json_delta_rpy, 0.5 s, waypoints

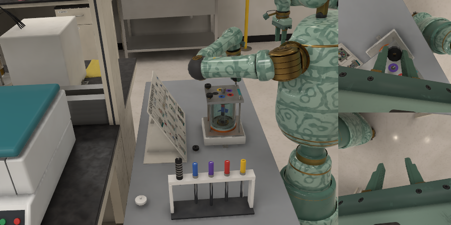R 389 -368 342, 0 0 -100, 87 -49 0, 44. L 397 8 268, -1 -17 -99, -99 11 -1, 28. Base. Camera -481 1296 982, 63 -60 -50, -72 -70 -6

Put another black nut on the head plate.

{"right": {"position": {"x": -0.1, "y": 0.3, "z": 0.2}}, "left": {"position": {"x": -0.5, "y": -0.2, "z": -12.5}, "grip": 0.00}}
